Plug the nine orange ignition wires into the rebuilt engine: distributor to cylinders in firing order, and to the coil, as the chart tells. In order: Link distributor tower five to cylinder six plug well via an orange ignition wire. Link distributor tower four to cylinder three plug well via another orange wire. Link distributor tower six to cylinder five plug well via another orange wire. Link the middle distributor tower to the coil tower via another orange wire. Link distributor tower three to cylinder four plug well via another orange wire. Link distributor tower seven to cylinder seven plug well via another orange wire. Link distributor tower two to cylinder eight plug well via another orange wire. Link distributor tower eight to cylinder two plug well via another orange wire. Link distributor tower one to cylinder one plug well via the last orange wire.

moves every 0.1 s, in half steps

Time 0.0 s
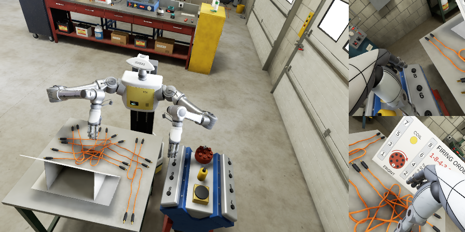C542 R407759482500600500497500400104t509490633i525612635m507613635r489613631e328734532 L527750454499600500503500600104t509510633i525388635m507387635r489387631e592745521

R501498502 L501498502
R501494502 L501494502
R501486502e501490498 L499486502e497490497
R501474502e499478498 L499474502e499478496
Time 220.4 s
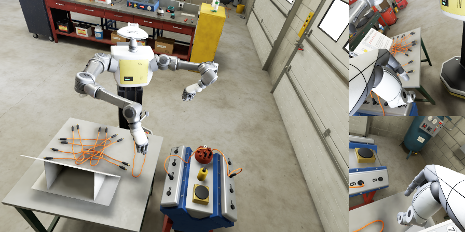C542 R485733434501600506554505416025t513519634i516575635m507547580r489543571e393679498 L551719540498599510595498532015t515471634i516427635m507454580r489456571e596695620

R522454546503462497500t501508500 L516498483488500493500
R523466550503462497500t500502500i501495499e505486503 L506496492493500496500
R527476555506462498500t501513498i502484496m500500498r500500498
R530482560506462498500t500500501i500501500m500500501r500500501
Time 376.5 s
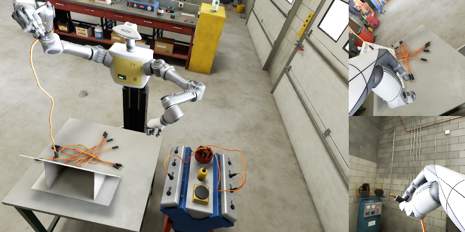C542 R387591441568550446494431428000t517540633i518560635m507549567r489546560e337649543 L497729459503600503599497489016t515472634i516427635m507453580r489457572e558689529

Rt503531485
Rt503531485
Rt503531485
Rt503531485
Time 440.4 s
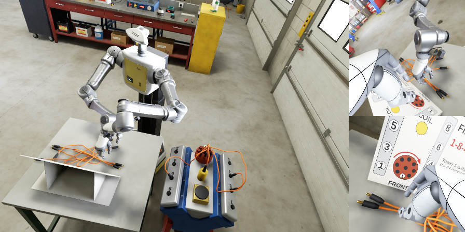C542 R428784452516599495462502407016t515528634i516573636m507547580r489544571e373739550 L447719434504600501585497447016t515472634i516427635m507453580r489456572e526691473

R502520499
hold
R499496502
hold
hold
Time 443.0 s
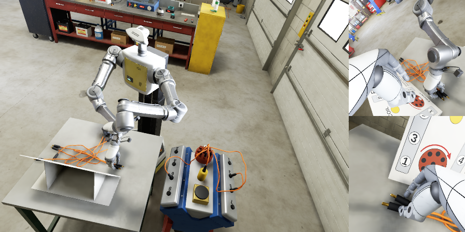C542 R442799446517598494462501407011t515531634i516570636m507547580r489544571e389734543 L447719434504600501585497447016t515472634i516427635m507453580r489456572e526691473

Ri501493499
Ri501494500
Ri500496500
Rt500503500i501496498
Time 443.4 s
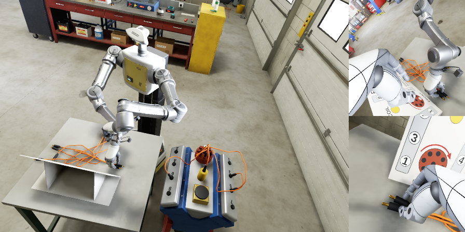C542 R442799446517598494462501407009t515531633i517563636m507547580r489544571e389734543 L447719434504600501585497447016t515472634i516427635m507453580r489456572e526691473

Rt501515496i503486493m500500497r500500497
Rt503527491i505475487
Rt503530489i505473487m500500496r500500497
Rt502524492i503480491m500500497r500500497
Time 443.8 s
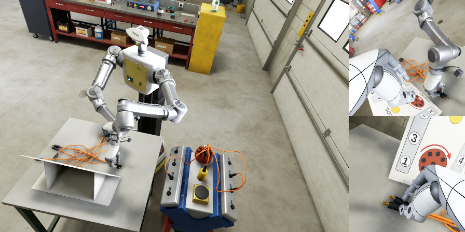C542 R442799446517598494462501407000t516535632i518556632m507547577r489544568e389734543 L447719434504600501585497447016t515472634i516427635m507453580r489456572e526691473

Rt501516495i502488495m500500497r500500497
Rt500510497i500496499m500500497r500500497
Rt500500501i499503502m500500497r500500497
Rt498490503i498514505m500499503r500500502
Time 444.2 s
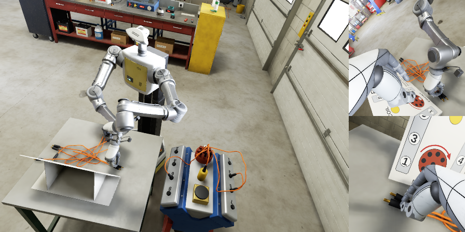C542 R442799446517598494462501407000t517541631i519553631m507548573r489544565e389734543 L447719434504600501585497447016t515472634i516427635m507453580r489456572e526691473

Ri498510504m500499507r500500507
Ri499507504
Rt499494501r500500504
Rt499494502i499504503
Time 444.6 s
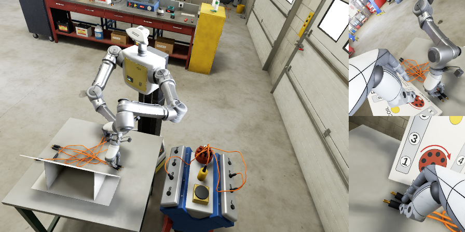C542 R442799446517598494462500407000t516535633i519555634m507547580r489544571e389734543 L447719434504600501585497447016t515472634i516427635m507453580r489456572e526691473

Ri499502502
Ri499501502
Rt500503500i500499499m500500499r500500499
Rt500504499i500498498m500500498r500500498
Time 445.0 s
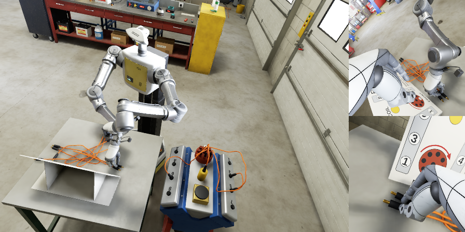C542 R442799446517598494462500407000t516535633i518553634m507547580r489544571e389734543 L447719434504600501585497447016t515472634i516427635m507453580r489456572e526691473

Rt500504500i500499499m500500497r500500497
Rt500503500
Rt500502500
Rt499501500
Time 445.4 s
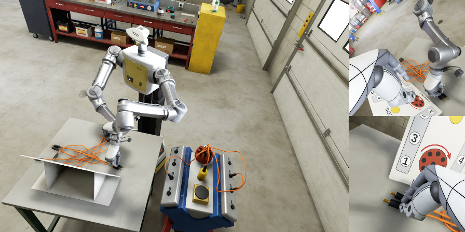C542 R442799446517598494462501407000t516537633i519552634m507547577r489544568e389734543 L447719434504600501585497447016t515472634i516427635m507453580r489456572e526691473

Rm500500499
hold
hold
R496510501e505494497
Re505488495
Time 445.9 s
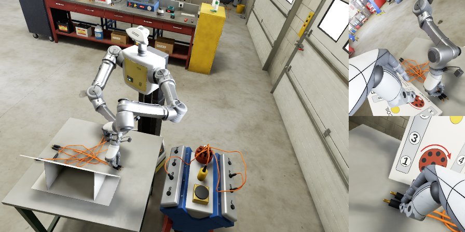C542 R442799446517598494462501407000t516537633i519551633m507547576r489544568e389733543 L447719434504600501585497447016t515472634i516427635m507453580r489456572e526691473

R496510499
R494510500t500502500e505490495
R493510498t500502500e507488494
Rt500502500e507492494
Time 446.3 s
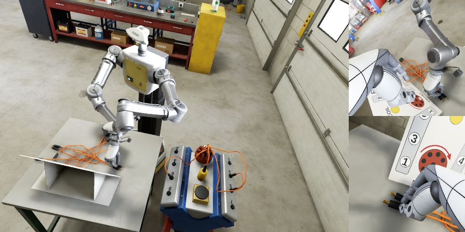C542 R442799446517598494462501407000t516536633i519551633m507547576r489544568e389730541 L447719434504600501585497447016t515472634i516427635m507453580r489456572e526691473

Rt500503499
Rt500503499
Rt500503499
R499498502500500500500t500504499
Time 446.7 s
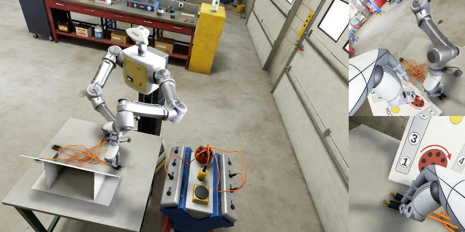C542 R442799445517598494462501407000t516535633i519550633m507547576r489544568e389729541 L447719434504600501585497447016t515472634i516427635m507453580r489456572e526691473

Rt500504499
Rt500503500
R499502504t500502500
Rt500502500
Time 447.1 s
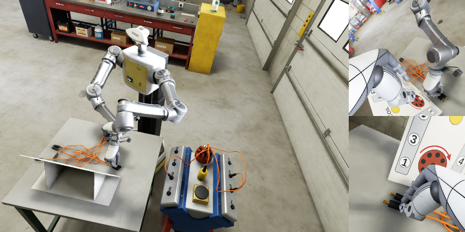C542 R442799445517598494462501407000t516537633i519552634m507547576r489544568e388728541 L447719434504600501585497447016t515472634i516427635m507453580r489456572e526691473

Rt500502500
R495500503t499500500i499503500m500500501
R489496507t499496501i499511502m500500502r500500501e493488498
R478486512t499492501i498519502m500500504r500500503e475480500
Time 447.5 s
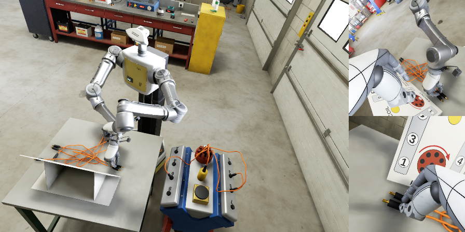C542 R441798445517598494462501407000t516537633i518555634m507547577r489544568e387727541 L447719434504600501585497447016t515472634i516427635m507453580r489456572e526691473

R467476517t499492501i498518502e462478504 L499498504
R462468520i498513500
R458464521i499505500
R457466519
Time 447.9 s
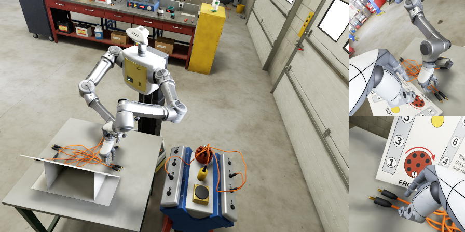C542 R433792449517598494462501408015t515529634i516573635m507547580r489544571e377723542 L447719434504600501585497447016t515472634i516427635m507453580r489456572e526691473

R461468518501500502500
R469476514
R478482512
R489490507
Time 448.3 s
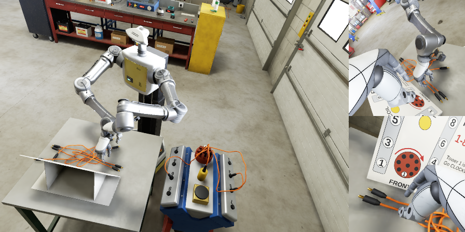C542 R427788451516599494462500408015t515529634i516573635m507547580r489544571e370720544 L447719434504600501585497447016t515472634i516427635m507453580r489456572e526691473

hold
R499498504
hold
R499498502
R502504493
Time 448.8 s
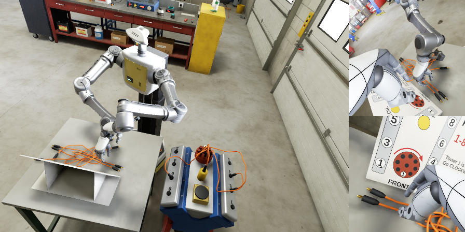C542 R427788451516599494462501408015t515529634i516573635m507547580r489544571e369720544 L447719434504600501585497447016t515472634i516427635m507453580r489456572e526691473

R507512480500498500500
R512522466
R516526457499498498500
R514528459499498498500e562516484
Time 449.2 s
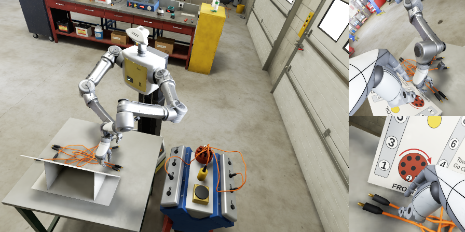C542 R429793443517598495463502407015t515529634i516573635m507547580r489544571e377722542 L447719434504600501585497447016t515472634i516427635m507453580r489456572e526691473

R510526468498498501500e557516487
R506524482e544516493
R501524496e528510497
R498520499e522504496
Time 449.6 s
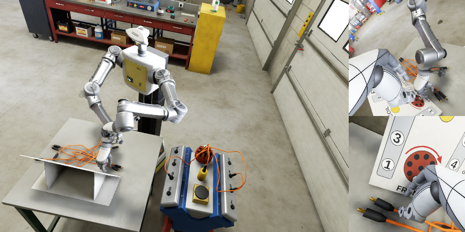C542 R431798439517599495464501407015t515529634i516573635m507547580r489544571e385724540 L447719434504600501585497447016t515472634i516427635m507453580r489456572e526691473

R495514495e523502494
R496508491e526502495
R492502486
R493496487
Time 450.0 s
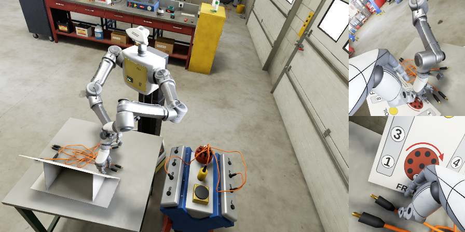C542 R430800436517598495464501407016t515528634i516573635m507547580r489544571e389724539 L447719434504600501585497447016t515472634i516427635m507453580r489456572e526691473

R494488491
R496476501
R495464512t500501500
R491456527
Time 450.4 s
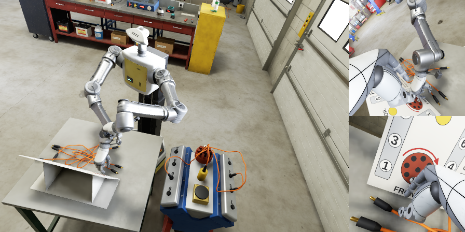C542 R429796436517598495464501407015t515528634i516573635m507547580r489544571e387722539 L447719434504600501585497447016t515472634i516427635m507453580r489456572e526691473

R483454538
R481458540e448468507
R484464535
R490476523
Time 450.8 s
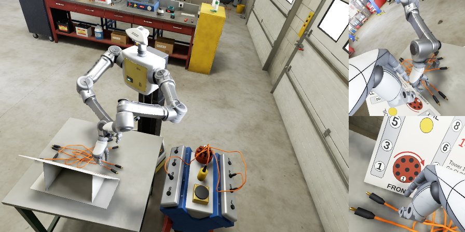C542 R425787443516598494464500407015t515529634i516573635m507547580r489544571e375715541 L447719434504600501585497447016t515472634i516427635m507453580r489456572e526691473

R497488511502498499500
hold
hold
R506502500500502500500
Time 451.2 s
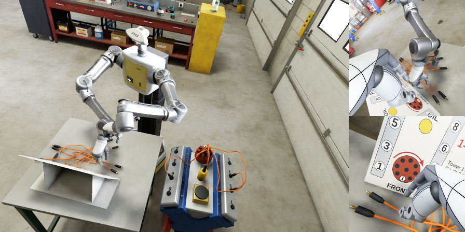C542 R425787444516598495464501407015t515529634i516573635m507547580r489544571e374714541 L447719434504600501585497447016t515472634i516427635m507453580r489456572e526691473

R515508496500504500500
R530516488500506500500
R543522483500508500500
R549528481500510500500
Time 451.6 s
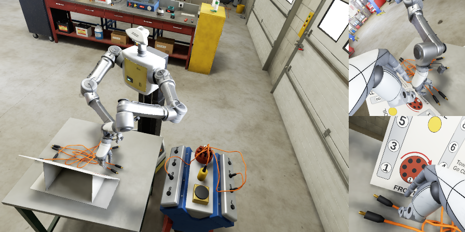C542 R432791440516598495460502408015t515529634i516573635m507547580r489544571e382718539 L447719434504600501585497447016t515472634i516427635m507453580r489456572e526691473

R547530484498510501500
R538530486
R525530492498504501500e563524496
R514528496
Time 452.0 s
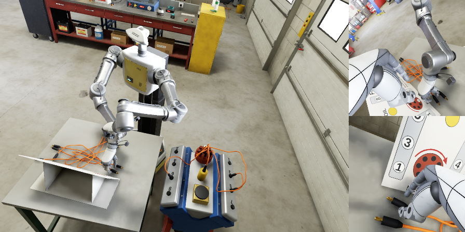C542 R439797437516599494456502410015t515529634i516573635m507547580r489544571e395723538 L447719434504600501585497447016t515472634i516427635m507453580r489456572e526691473

R506522500
R503514503
R501508504
hold
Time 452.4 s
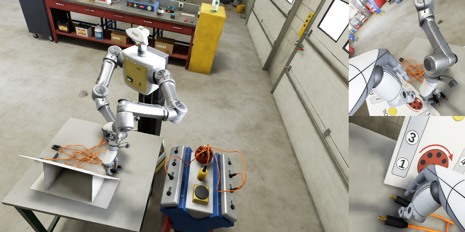C542 R440801437516598494456501410015t515529634i516573635m507547580r489544571e399726538 L447719434504600501585497447016t515472634i516427635m507453580r489456572e526691473

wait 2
Rt500502500i500498500
Rt501505500i500495500
hold
Rt501504500i501495500
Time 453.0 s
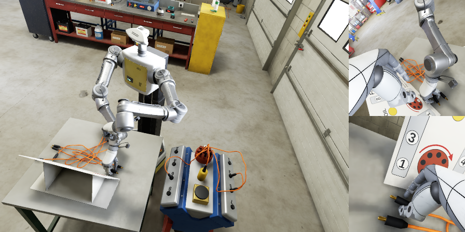C542 R440801437516598493456501410011t515532634i516570636m507547580r489544571e399726538 L447719434504600501585497447016t515472634i516427635m507453580r489456572e526691473

Rt501504500i501495500
Rt501504500i501495500
Rt501504500i500495500
Rt500499500i500498500
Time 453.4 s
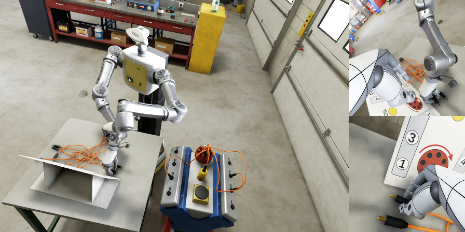C542 R440801437516598493456501410004t516536634i517565636m507547580r489544571e399726538 L447719434504600501585497447016t515472634i516427635m507453580r489456572e526691473

Rt501512496i502486495m500500498r500500499
Rt503526489i505474488m500500496r500500497
Rt504536483i506467482
Rt504534484m500500496r500500497
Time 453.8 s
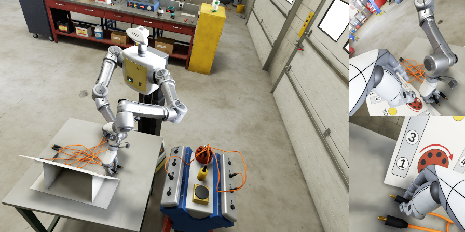C542 R440801437516598493456501410000t517539633i517561635m507547577r489544569e399726538 L447719434504600501585497447016t515472634i516427635m507453580r489456572e526691473

Rt503526489i505475489m500500497r500500497
Rt501517494i503483493m500500497r500500497
R498498507t501512496i502487495m500500497r500500497
Rt500513496m500500497r500501497
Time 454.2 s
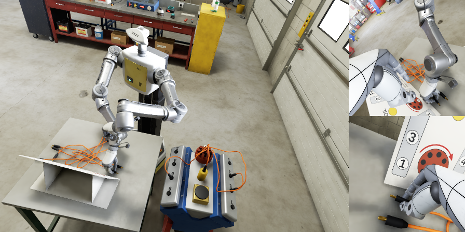C542 R440801437516598493456501410000t517539633i519561635m507547573r489544565e399726538 L447719434504600501585497447016t515472634i516427635m507453580r489456572e526691473

Rt501513496m500500497r500501497
Rt501514495m500500497r500501497
R499496504t501514495m500500497
R499492504t501514495m500501498r500501498
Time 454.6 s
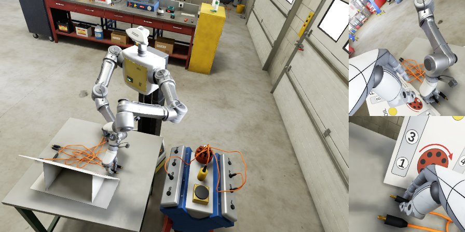C542 R440801437516598493456501410000t517539633i518561635m507547569r489545562e399726538 L447719434504600501585497447016t515472634i516427635m507453580r489456572e526691473

R499484504t501514495m500501498
R499470504t501514495m500501499r499501499
R500458506t501514495
R500460506t501514495r500501500
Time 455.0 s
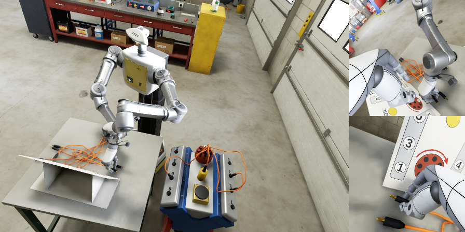C542 R440796437516598493456501410000t517539633i518561635m507548568r489546560e396723538 L447719434504600501585497447016t515472634i516427635m507453580r489456572e526691473

R499470504t501514495
R501484504t501514495
Rt501514495
Rt501514495
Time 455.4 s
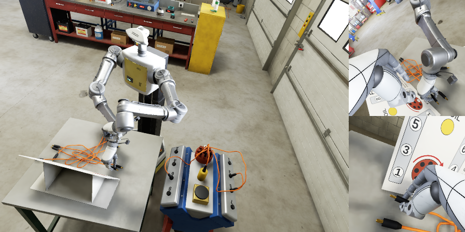C542 R440792437516598493456501410000t517539633i518561635m507548568r489547560e395721537 L447719434504600501585497447016t515472634i516427635m507453580r489456572e526691473

Rt501514495
Rt501514495
R499496504t501514495i502487495
Rt501514495
Rt501514495
Rt501514495
Rt501514495
Rt501514495
Rt501514495
Rt501514495
Rt501514495
R499498502t501514495
R496502499t501514495
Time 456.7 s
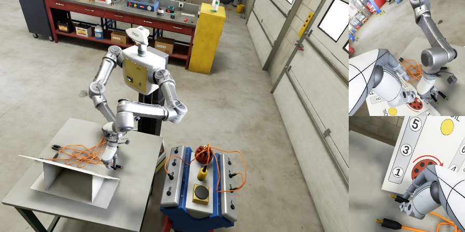C542 R440792437516598493456501410000t517539633i518562635m507548568r489547560e395721537 L447719434504600501585497447016t515472634i516427635m507453580r489456572e526691473

R494506491t501514495
R490512484t501514495
R489516480t502516495i502486495e548510500
R487516483t502519493i502482493e549508498
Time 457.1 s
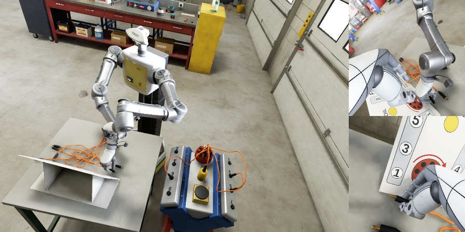C542 R438795433516598494456502410000t517539633i518562635m507548568r489547560e400722537 L447719434504600501585497447016t515472634i516427635m507453580r489456572e526691473

R491510488t502523491i503478491e546510501
R495504497t503526489i505475488e530510503
Rt503526489i505475488
Rt502518493i502483492m500501499r500500499
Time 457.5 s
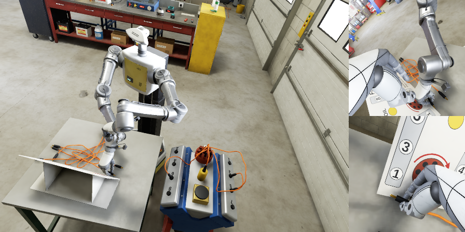C542 R437797431516598494456501410000t517540633i517561635m507548568r489547560e404723537 L447719434504600501585497447016t515472634i516427635m507453580r489456572e526691473

Rt501513495i502488495
Rt501513495
Rt501513495i502487495
Rt501513495
Rt501514495m500499501
R500496508t501514495
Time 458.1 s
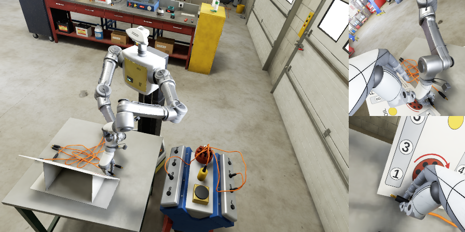C542 R437797431516598493456501410000t517539633i517562635m507549567r489547560e404723537 L447719434504600501585497447016t515472634i516427635m507453580r489456572e526691473

Rt501514495
R498494509t501514496
Rt501514496
Rt501514495
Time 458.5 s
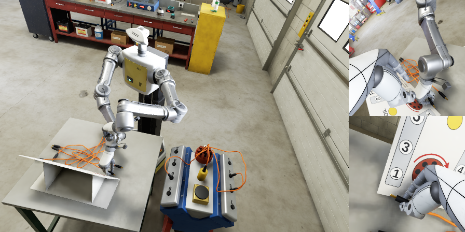C542 R437797431516598493456501410000t517539634i517562635m507548568r489547560e403723537 L447719434504600501585497447016t515472634i516427635m507453580r489456572e526691473

Rt501512496i502488496
Rt500505499i501495499
Rt500499500i500501500
hold
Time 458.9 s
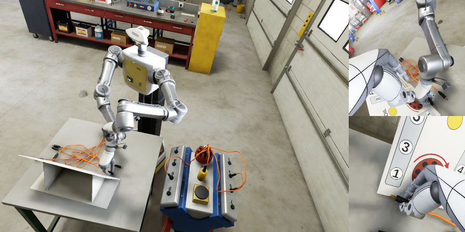C542 R437797431516598493456501410002t516537634i517564635m507548568r489547560e403723537 L447719434504600501585497447016t515472634i516427635m507453580r489456572e526691473

hold
Rt500500499i500500499
Rt500498500i500501500
Rt499494500i499506500m500500502r500499502
Rt499491500i499509500m500497504r500497506
